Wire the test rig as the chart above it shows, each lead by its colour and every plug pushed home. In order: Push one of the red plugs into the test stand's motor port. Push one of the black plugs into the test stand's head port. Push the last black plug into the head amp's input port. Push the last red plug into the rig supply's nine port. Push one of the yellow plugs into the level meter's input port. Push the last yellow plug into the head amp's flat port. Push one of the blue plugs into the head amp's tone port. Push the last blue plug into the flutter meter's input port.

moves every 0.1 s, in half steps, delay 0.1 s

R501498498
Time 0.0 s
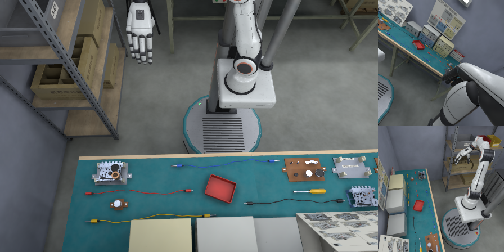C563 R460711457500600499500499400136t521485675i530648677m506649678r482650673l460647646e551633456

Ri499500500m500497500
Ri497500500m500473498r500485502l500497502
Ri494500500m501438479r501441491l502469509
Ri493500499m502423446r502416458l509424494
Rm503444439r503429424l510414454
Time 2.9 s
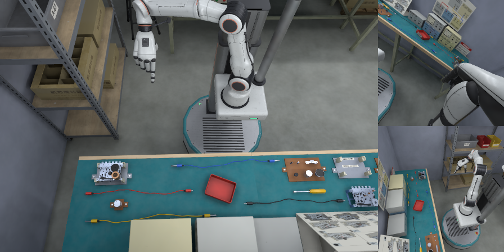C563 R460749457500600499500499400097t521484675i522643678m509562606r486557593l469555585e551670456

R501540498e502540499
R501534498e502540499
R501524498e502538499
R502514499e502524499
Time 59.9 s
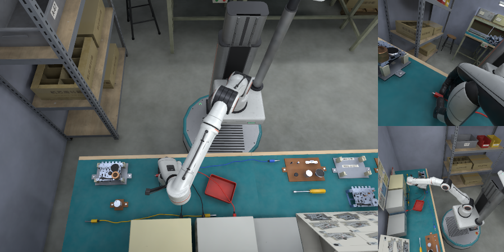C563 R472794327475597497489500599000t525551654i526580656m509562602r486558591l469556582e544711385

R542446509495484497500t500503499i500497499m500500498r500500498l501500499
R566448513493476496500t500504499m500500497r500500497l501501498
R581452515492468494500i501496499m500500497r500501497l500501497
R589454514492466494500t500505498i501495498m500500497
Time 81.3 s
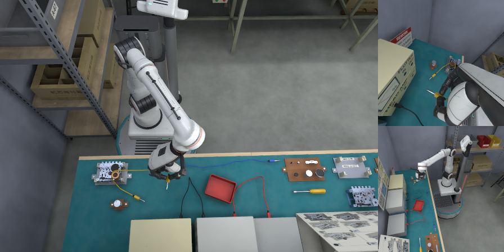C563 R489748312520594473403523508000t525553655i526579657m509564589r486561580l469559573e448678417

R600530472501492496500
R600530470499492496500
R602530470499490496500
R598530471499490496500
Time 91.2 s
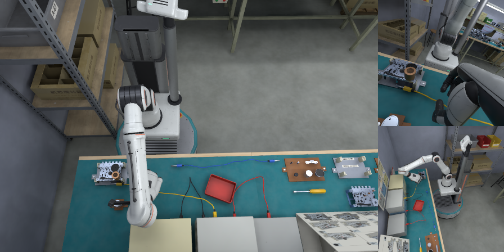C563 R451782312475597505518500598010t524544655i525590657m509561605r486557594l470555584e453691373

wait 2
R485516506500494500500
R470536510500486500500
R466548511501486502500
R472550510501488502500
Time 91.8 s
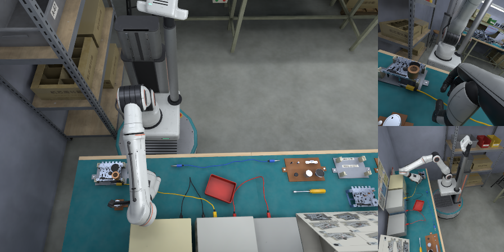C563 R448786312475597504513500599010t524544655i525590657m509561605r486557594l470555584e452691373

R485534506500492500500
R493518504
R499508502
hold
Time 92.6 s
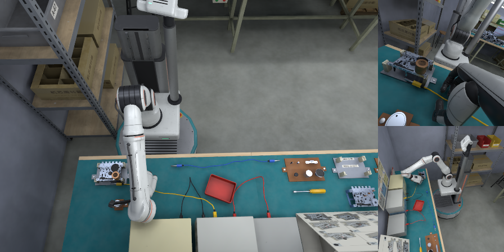C563 R444794314474597502507500600008t524545655i525588657m509561605r486557594l470555584e452691372

Rt500503500i501495500
R499504496t500502500i501495500
Rt500502500i501495500
Rt500503500i500495500
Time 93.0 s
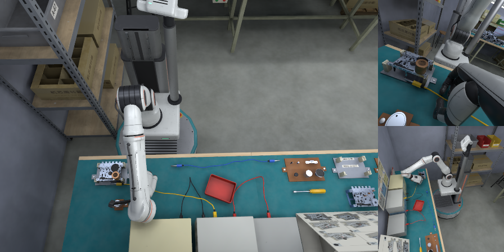C563 R444794314474597502507500600001t524549655i526582657m509561605r486557594l470555584e452692372

Rt500504500i500495500
Rt500504500i500495500
Rt500504500i501494500
Rt500504500i501494499
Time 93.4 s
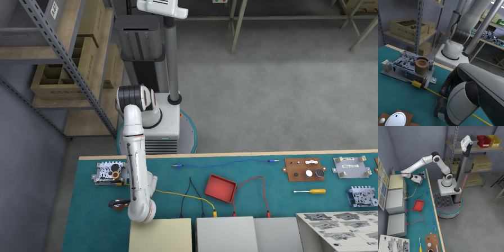C563 R444794314474597502507500600000t524553655i526577657m509561605r486557594l470555584e452692372

Rt500505499i501494498
Rt500506499
Rt501505497i501495497r500500499l500500499
Rt501509495i502491494m500500496r500500496l500501497
Rt502512493i503487492l501500496
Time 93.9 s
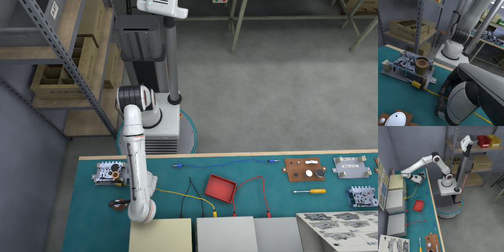C563 R444794314474597502507500600000t524555656i526575658m509561605r486557594l470555584e452692372

R504502499i502488493m500500495r500500496l501501496
R510500499500498500500m500500495r500500496l501501496
R526498497498496501500r500500496
R541494499498496501500m500500496r500501496l500501497
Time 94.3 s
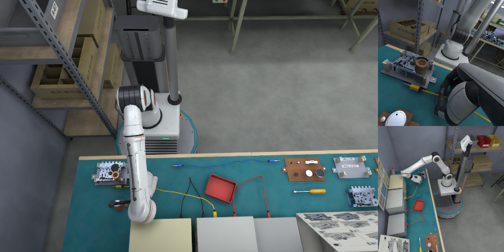C563 R445794313474597501507500600000t525557654i527572656m509562599r486557588l470556579e452691372

R552494500496494499500m500500496r500501496l500501497
R556496499496492499500m500500496r500501496l500501497
R558496499496492499500m500500496r499501496l500501497
R559496496496492499500m500501496l500501497
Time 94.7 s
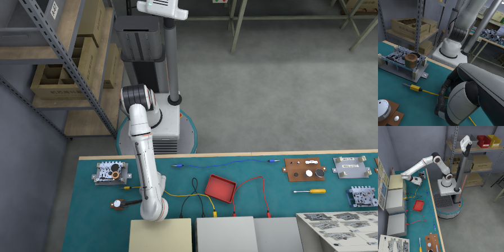C563 R454793313474596498503502600000t524557654i527572656m510562594r486558584l470558576e456691373

R553498498496492499500r499502498l500501498
R548498499496494499500m500502498r500502498
R535498499496496499500
R520498499498498499500r500502499
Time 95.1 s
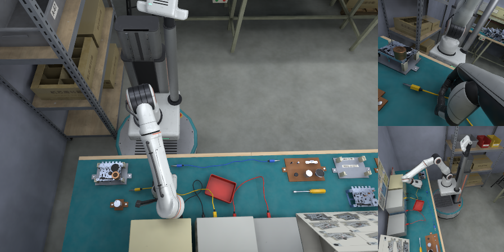C563 R468793312473596494497506600000t524557654i527572656m510563590r486559580l469559573e461692374

hold
R501498502
R499498502499500498500
hold
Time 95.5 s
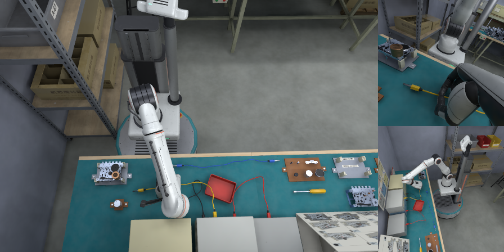C563 R471793311474596492496507600000t524557654i527572656m510564589r486561580l469559572e462692374

hold
hold
hold
Rt502510495
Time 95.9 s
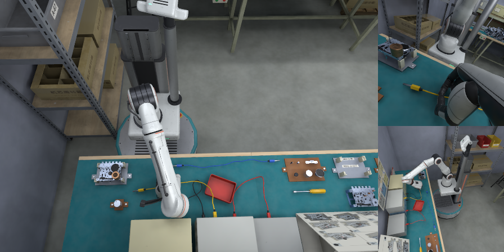C563 R471793311474596492496507600000t524557654i527572656m510564589r486561580l469559572e462692374

Rt501504497i501496496m499500503r500499502l501499502
Rt500494500i499508499m499499506r500499505l501498504
Rt500488501i498516500m500496511r500495510l501497510
Rt500486502i498516501m500498512r500497511l500498506
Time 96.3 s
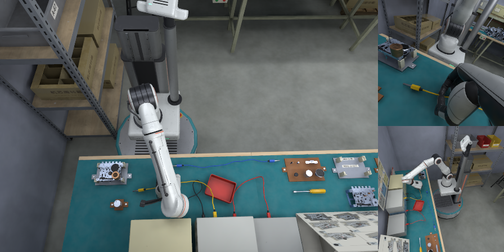C563 R471793311474596492496507600000t524556653i527574655m509563592r486560582l469558574e462692374

Ri498511501
Rt500497500i499503500m499502505r500500503l500500503
Rm500501503r500500502
R497496503i500499500
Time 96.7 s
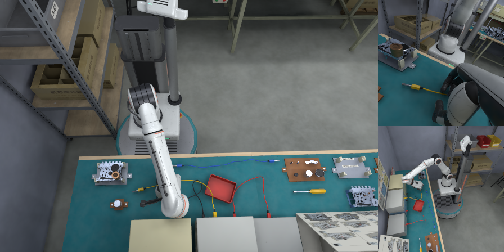C563 R471793311474596492496507600012t524543655i525591656m509561604r486557593l469556581e462692374

R494486502m500500501l501500502
R487472499500498500500
R465464495504492499500
R446464494508488500500
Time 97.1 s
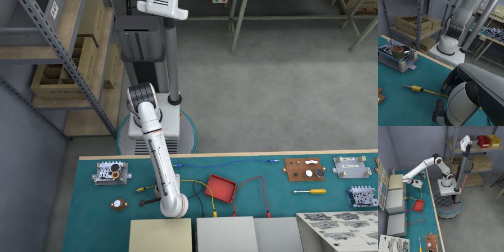C563 R470790311474596492495507600011t524544654i525590657m509562605r486557594l470556584e461691375

R448476493509490502500
R464488496509492502500
R481496497
hold
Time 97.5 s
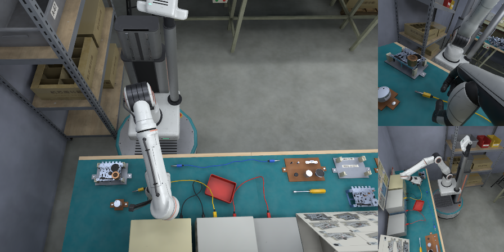C563 R460784310476597496487501599011t524544654i525590657m509562605r486557594l470556585e459691375

hold
hold
R488508503500494500500
R478518504500486500500
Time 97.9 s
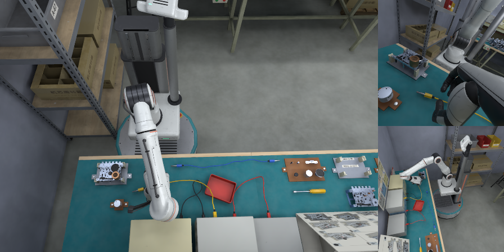C563 R459784310475597497487500599011t524544654i525590657m509562605r486557594l470556585e459691374

R468526505499480502500
R464532506499478502500
R474532505501486502500
R488524503500496500500
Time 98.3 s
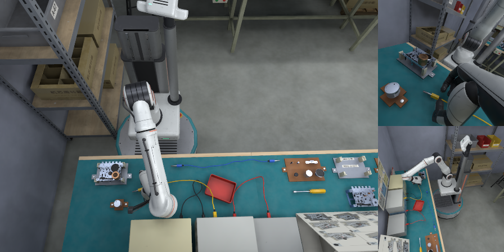C563 R453791310475597493473500596011t524544654i525590657m509562605r486557594l470556585e458690376

R496518501
R498510501t500502500i500497500
R501504502t500504500i500495500
R499502502
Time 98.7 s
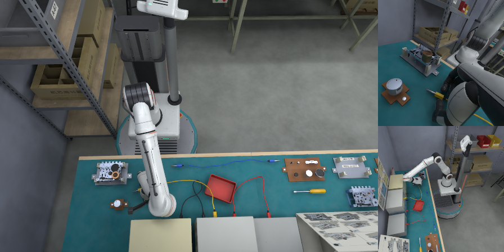C563 R452795310475597493472500596010t524544654i525590656m509562605r486557594l470556585e458691375

Rt500503500i501495500
R498504501t500502500i501495500
hold
Rt500502501i500496501
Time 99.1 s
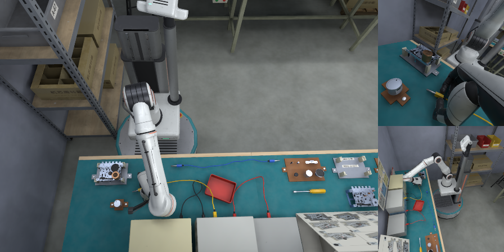C563 R452795310475597493472500596004t524548654i526585656m509562605r486557594l470556585e458691375

Rt500503501i500496501
Ri500501501
R499502502t500502499i500497498m500500499r500501499l500500499
R499490502m500500497r500501497l500500498
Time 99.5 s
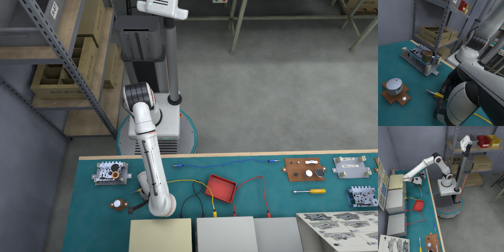C563 R452795310475597492472500596000t525550654i526581657m509562605r486557594l470556585e458691375

R501474502500498500500t500503499i500495498m500500496l500500497
R506462498498492499500r500500497
R510458497497484497500t500503499m500500497r500500497l501500498
R513464496496474493500t500504499i500496499m500500497r500501497l501501497
